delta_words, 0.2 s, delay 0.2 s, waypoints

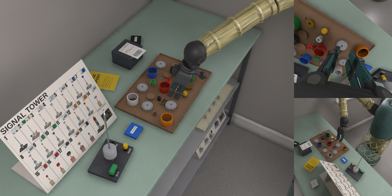R 115 1009 960, -26 96 7, -30 -1 -95, 28. Base. Camera 1122, 0 74 68, 100 0 0

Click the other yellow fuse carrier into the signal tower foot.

R right 60 down 9 away 60 ccw 8 B501500500
